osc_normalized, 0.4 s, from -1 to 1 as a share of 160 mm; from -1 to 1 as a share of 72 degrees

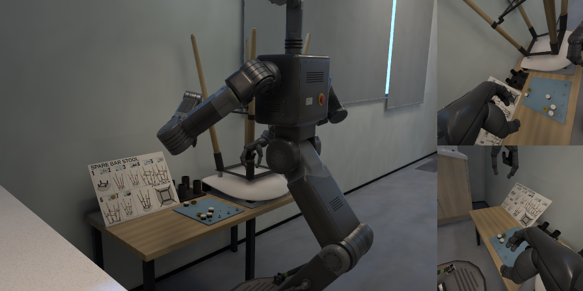R 257 -147 811, -15 36 -92, 88 47 4, 37, tips 15 21 124, 24 73 125, 6 73 125, -10 40 66, -21 39 60. L 408 84 935, 3 2 -100, -72 69 0, 37, tips 15 -21 124, 24 -73 126, 7 -73 126, -10 -40 66, -22 -39 59. Base. Camera -690 1276 1266, 61 -76 -21, -78 -63 0

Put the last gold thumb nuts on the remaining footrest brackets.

[0.014, 0.014, -0.002, -0.002, 0.002, 0.000, 0.23, 0.000, 0.000, 0.000, 0.000, 0.000, 0.000, 0.000, 0.000, 0.000, 0.000, 0.000, 0.000, 0.000, 0.000, 0.000, 0.015, 0.016, -0.008, -0.002, 0.002, 0.000, 0.23, 0.000, 0.000, 0.000, 0.000, 0.000, 0.000, 0.000, 0.000, 0.000, 0.000, 0.000, 0.000, 0.000, 0.000, 0.000, 0.521, 0.384, -0.055]
